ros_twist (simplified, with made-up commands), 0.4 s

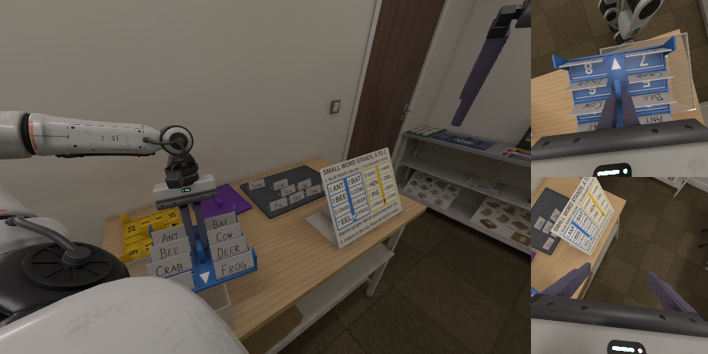R 562 35 521, 40 6 -91, 14 -99 0, 128. L 231 441 196, -7 -22 -97, -95 32 -1, 12. Base. Camera 129 69 587, 57 65 -50, 75 -66 0

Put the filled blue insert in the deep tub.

right_twist: {linear: {x: 0.000, y: 0.000, z: 0.000}, angular: {x: 0.00, y: 0.00, z: 0.00}}
right_gripper: {position: 0.128}
left_twist: {linear: {x: -0.012, y: 0.005, z: -0.001}, angular: {x: 0.00, y: 0.01, z: 0.01}}
left_gripper: {position: 0.000}
cmd_vel: {linear: {x: 0.000, y: 0.000}, angular: {z: 0.000}}
